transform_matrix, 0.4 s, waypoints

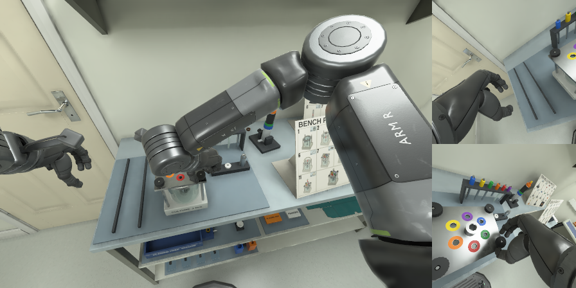R 398 -46 996, 1 -1 -100, 69 -72 1, 35, tips 15 22 124, 24 72 125, 6 71 125, -10 40 66, -21 39 60. L 415 253 1056, 1 0 -100, -100 -8 -1, 40, tips 15 -19 124, 24 -74 126, 6 -74 125, -10 -40 66, -21 -39 59. Base. Head -13 41. Camera 88 -17 1404, 71 -16 -68, -22 -98 1
right matrix: 0.723 0.691 0.006 0.398 0.691 -0.723 -0.007 -0.046 0.000 0.009 -1.000 0.996; gripper: 0.035; thumb: 0.015 0.022 0.124; index: 0.024 0.072 0.125; middle: 0.006 0.071 0.125; ring: -0.010 0.040 0.066; little: -0.021 0.039 0.060
left matrix: 0.081 -0.997 0.006 0.415 -0.997 -0.081 0.004 0.253 -0.004 -0.006 -1.000 1.056; gripper: 0.040; thumb: 0.015 -0.019 0.124; index: 0.024 -0.074 0.126; middle: 0.006 -0.074 0.125; ring: -0.010 -0.040 0.066; little: -0.021 -0.039 0.059
base: 0.000 0.000 0.000
head: -0.220 0.721

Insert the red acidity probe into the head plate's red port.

right matrix: 0.718 0.696 0.006 0.398 0.696 -0.718 -0.009 -0.045 -0.002 0.011 -1.000 1.002; gripper: 0.036; thumb: 0.015 0.020 0.124; index: 0.024 0.073 0.125; middle: 0.006 0.073 0.125; ring: -0.010 0.041 0.066
left matrix: 0.081 -0.997 0.005 0.415 -0.997 -0.081 0.004 0.254 -0.004 -0.005 -1.000 1.056
head: -0.217 0.721
